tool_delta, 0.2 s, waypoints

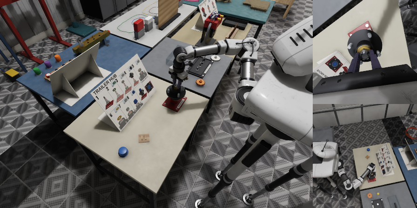R 125 779 806, 0 100 0, 67 0 -74, 28. Base. Camera 944, 0 77 64, 100 0 0

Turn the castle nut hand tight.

R500499498501500500510 B500500500
